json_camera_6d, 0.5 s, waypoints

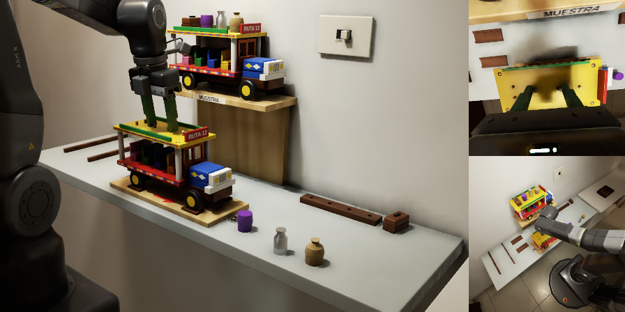R -156 -71 1035, 10 90 42, 75 21 -63, 60. Base. Camera 1222, 1 -95 -32
{"arm": {"position": [-0.156, -0.071, 1.035], "rotation": [0.655, -0.377, 0.655, 0.749, 0.212, -0.627], "gripper": 0.060}, "base": [0.000, 0.000, 0.000]}

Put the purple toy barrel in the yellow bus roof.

{"arm": {"position": [-0.152, -0.096, 1.022], "rotation": [0.654, -0.377, 0.655, 0.750, 0.211, -0.627], "gripper": 0.060}, "base": [0.000, 0.000, 0.000]}
